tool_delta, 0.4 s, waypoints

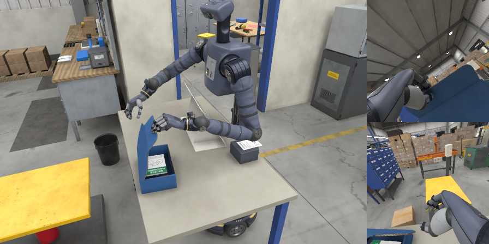R -307 673 1209, -2 71 -70, -100 0 3, 31, tips 15 24 125, 21 70 126, 4 70 126, -12 71 121, -27 73 109. L -163 615 974, -86 48 -17, 48 88 9, 0, tips 15 -39 123, 21 -51 124, 4 -51 124, -13 -51 122, -28 -55 110. Base. Camera 1720, -2 51 86, 100 5 0

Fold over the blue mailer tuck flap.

R500500500500500500499t500500500i500500500r500500500l500500500 L501497498501500499501t506461476i499521489m500511494r502508496l502505498 B500500500
